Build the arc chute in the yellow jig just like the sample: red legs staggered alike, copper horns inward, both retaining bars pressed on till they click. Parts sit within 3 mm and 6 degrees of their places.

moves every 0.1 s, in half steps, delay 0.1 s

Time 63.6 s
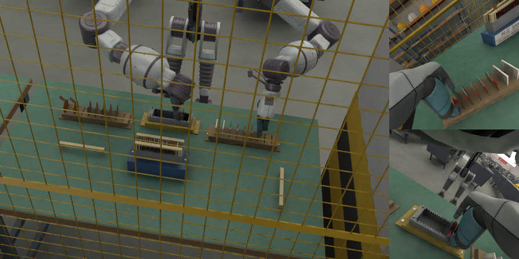C546 R500828603498600501517499599032t521522653i522593655m509556580e415760640 L587830580500600500514500599029t521476653i522409654m509444580e665792693

R475490503500532500500t501493500i500507500m500499508 L497442501
R463500500500546500500m500498509e436502530 L496444500
R454498501501560498500t500497500m500500507e420500543 L490448503
R447498502501572498500m500500505e404504561 L474462507
R439498501499582497500e394504576 L455472510
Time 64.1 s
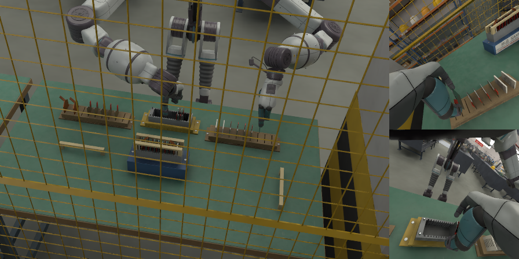C546 R491825603498600502554499584042t522515653i522600655m509554590e401759646 L585816581500600499514501599029t521476653i522409654m509444580e667787689

R432502503499590497500m500500502e384502591 L433490516
R426500502497596497500e382494606 L416496520
R423500504497602497500m500500501e386490616 L402500523502500501500
R423496504497604497500e396480620 L393498526
R429500506497598497500e412476611 L394502528
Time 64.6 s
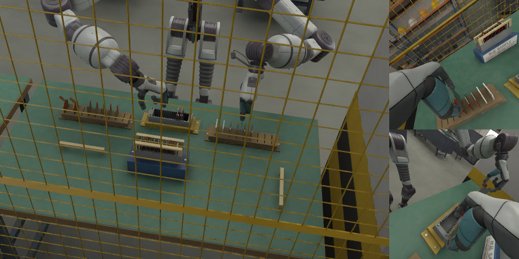C546 R473825604499600502599501512043t521514653i522601655m509554593e372757670 L564814586499600500514500599029t521476653i522409654m509444580e657795680

R434496504496588499500e431472597 L400498524
R440498504496582499500e446476586 L405500522
R445500504496578499500e456484577 L407500521501500503500
R447500504498574499500e467516571 L409500522
R447500504498574499500e477548568 L406502525
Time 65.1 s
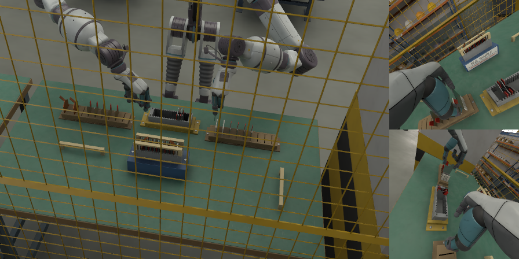C546 R456825605500600501578501437043t521514653i522601655m509554593e355751695 L538814592498600500514500599029t521476653i522409654m509444580e638807666

R443500503497578501500e484554562 L402500525
R442500500497580501500e489536548 L400498524
R444500501497578501500e494518530 L400498524
R448500501497572503500 L407502523
R456502502499560504500 L421502520
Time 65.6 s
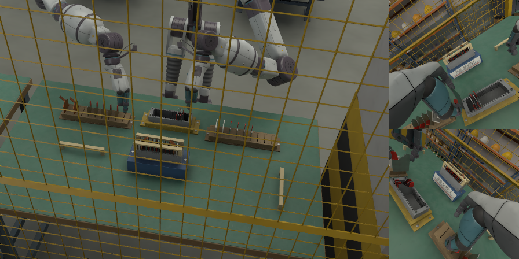C546 R441825605501600501518501402043t521514653i522601655m509554593e351760709 L511814599498600501514500599029t521476653i522409654m509444580e615815655

R468504500499548504500 L438502514499500502500
R478514500499534502500 L459506510
R489528500499520502500 L478518506
R496538500 L493528501
R498542499 L499534502
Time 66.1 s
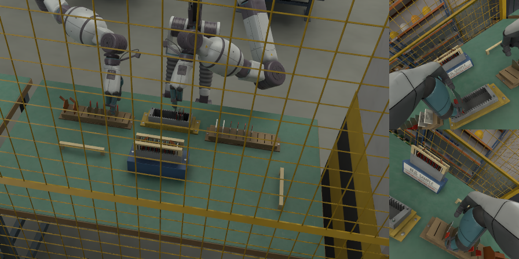C546 R435829605501600500485500401043t521514653i522601655m509554593e352764709 L498816602498600500514500599029t521476653i522409654m509444580e601818652

R500534500 L500528500e514506512
R499524502 L500520500
R500510500
R500504500 L502504501
hold
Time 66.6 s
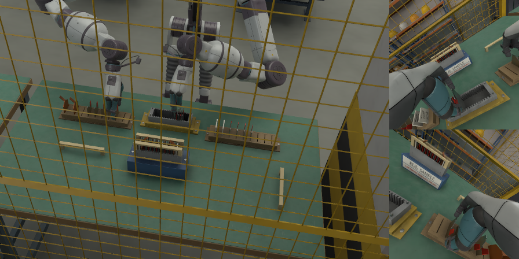C546 R435836605500600500485500401043t521514653i522601655m509554593e353767709 L498822602497600500514500599029t521476653i522409654m509444580e603820654

hold
R502502501
R502504501500502500500
Re500496494 Lt501495500i500506500
hold
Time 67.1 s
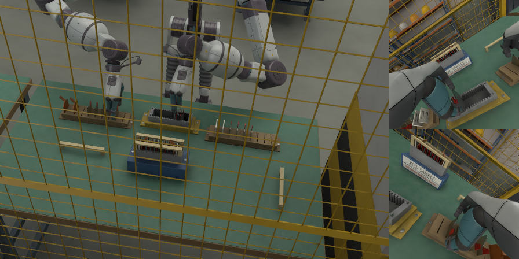C546 R435836606500600500484500401043t521514653i522601655m509554593e353768709 L499822602497600500514500599029t521476653i522409654m509444580e603820654

hold
hold
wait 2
Rt500504500i499497500 L498502499
Rt500507500i500493500 L498504499
Rt500510500i500490500 L497506501
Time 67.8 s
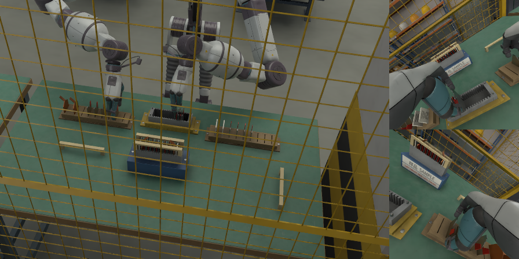C546 R435836606500600500484500401042t521515653i522600655m509554593e352767709 L498822602497600500514500599029t522477654i522409655m509444580e603820654

Rt500511500i501489500 L500508500
Rt500502500i500497500m500500499 L500510500
Rt501505499i501495499m500500496 L502512501
L500516500
Rt501507499i501494499m500500496 L500522500
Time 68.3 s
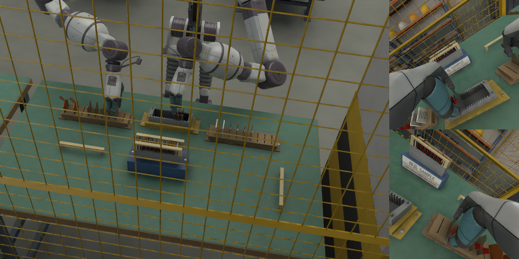C546 R435836606500600500484500401030t521523653i522591655m509554591e353767709 L498825602497600500514500599029t522477654i522409655m509444580e603821655

Rm500500496 L500526500
Rm500500496 L503530499
Rm500500496 L502528501
L500522500
Rt500506499m500500496 L500516500
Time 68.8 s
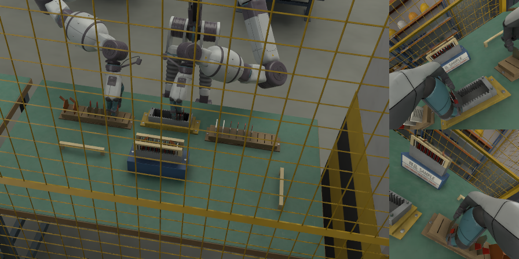C546 R435836606500600500484500401029t522524653i522591654m509555585e352767709 L499832602497600500514500599029t522477654i522409655m509444580e605823659

L500510500
L500506500
Rm500501498
hold
hold
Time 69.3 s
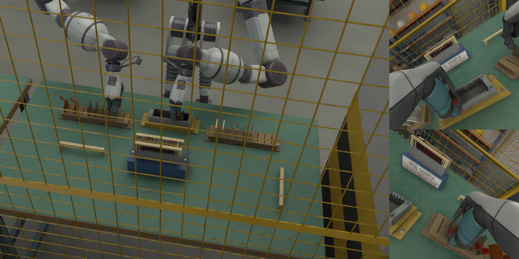C546 R435836606500600500484500401029t522524653i522591654m509555581e353767709 L499834602497600500514500599029t522477654i522409655m509444580e606824660

R500490500 Lt500497499i500503499
R500480500 L500498500t500501500i500501500e503494497
R500464500 L500486500i500499500e501490492
R500452500 L500474500
R500444500 L502464501t500501500i500499500
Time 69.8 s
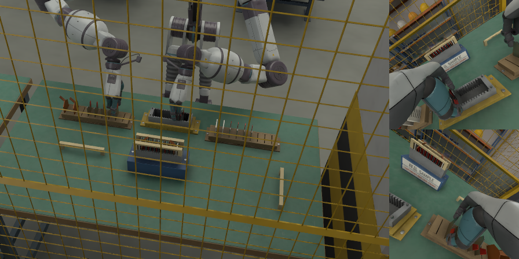C546 R435832605500600500484500401029t522524653i522591654m509556580e352765709 L499833602497600500514500599031t522478654i522409655m509444580e606823659

R498440499 L504460500i500498500
R500444500502498501500 L514470497t500505500i499494500m500500501
R504448500502494501500 L524486494t500507500i500492500m500501506
R513460499500484500500 L536498491i500493500m500500507
R520472497500470500500 L546500488m500500507
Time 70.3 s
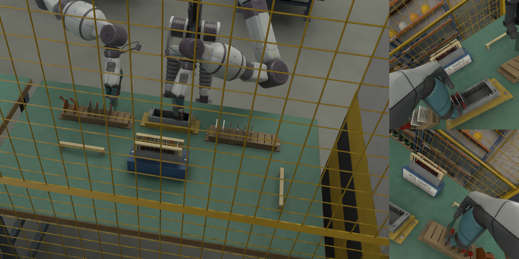C546 R435817606500600500486500401029t522524653i522591654m509556580e351760708 L501825601497600500514500599037t522482654i521403655m509445582e607821657

R530486499500454500500e495482502 L555500486m500500507e555482513
R539496499500442500500 L565500483m500501506
R548500498501430498500 L572500482
R555502498501420498500 L575500480501500498500
R555500496499418497500 L575500480
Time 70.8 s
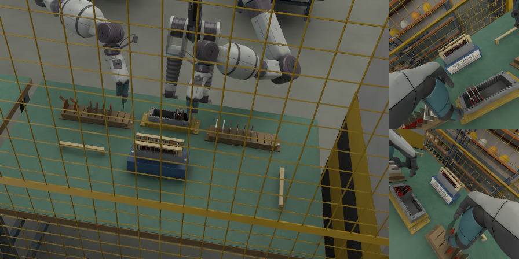C546 R444814605499600500531501405029t522524653i522591654m509556580e351757708 L517825597497600500514500599042t522486654i521399655m509446592e621817662

R555500496501418498500 L570500481
R555502496501418496500 L569500483
R557502497501418496500e533510434 L568500482
R557500497503416499500e544518423 L569500483
R564500496503406499500e562534404 L577502481
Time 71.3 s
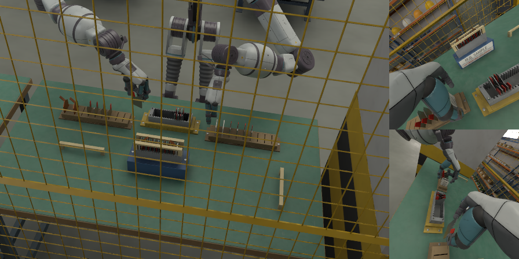C546 R459814605500600499588499453029t522524653i522591654m509556580e356759696 L536825592498600500514500599042t522486654i521399655m509446593e637810669

R572504497503396499500e582538387 L584502478500500500500
R577504496504392500500e597528377 L584502478
R575498496504392501500e610514376 L583498477498500499500e559452535
R572500497504398501500e615506385 L579500480
R568502497504404501500e615498396 L574500482500500500500
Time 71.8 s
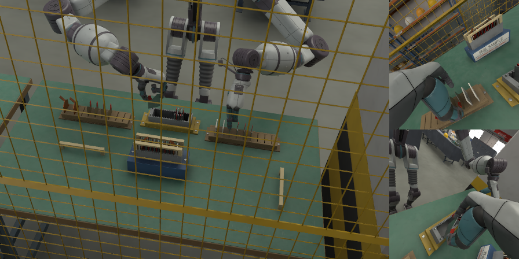C546 R477814604501600501590498544029t522524653i522591654m509556580e377766668 L558825586499600500514500599042t522486654i521399655m509446593e653800678

R561500499503414503500e609494410 L564498485
R555500498503422503500e601488426 L557500486500500500500
R546500499501434503500e583466439 L548500489
R539502500501446503500e565446451 L539500490
R526506500501462503500e547452465 L528510494
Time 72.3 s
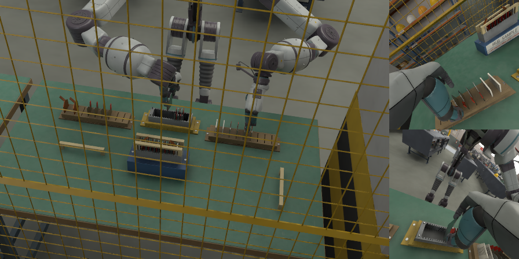C546 R492814603501600503535497594029t522524653i522591654m509556580e403763646 L575825582500600500515500599042t522486654i521399655m509446593e663790685

R515510500499478502500e528468479 L517520496
R504524500499490502500e513480490 L506534500
R500532500e506492496 L500538500
R500532500e503506499 L498536499
R500526500 L500528500
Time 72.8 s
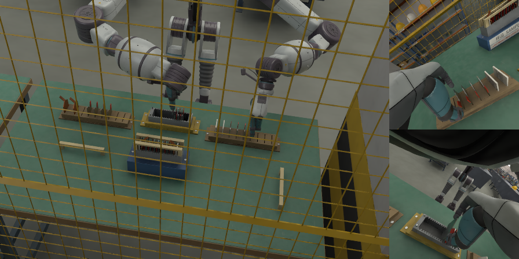C546 R496818603499600503516498599029t522524653i522591654m509556580e410755641 L579832581500600500515500599042t522486654i521399655m509446593e665790689

R500512500 L500514500
L500504500
hold
hold
hold
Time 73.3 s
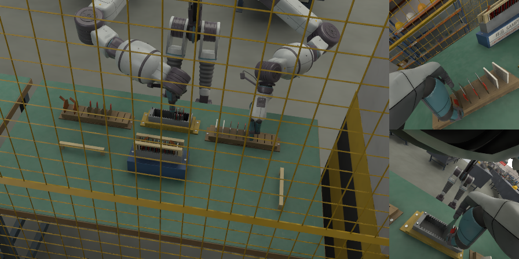C546 R496822603499600503516498599029t522524653i522591654m509556580e410756641 L579836581500600500515500599042t522486654i521399655m509446593e664791689

hold
R500504500 Lt500497500i500503500
R500508500 Lt500493500i500506500
R500510500 Lt499490500i500509500
R500510500 Lt500489500i501511500
R502510501 Lt500491500i501506500
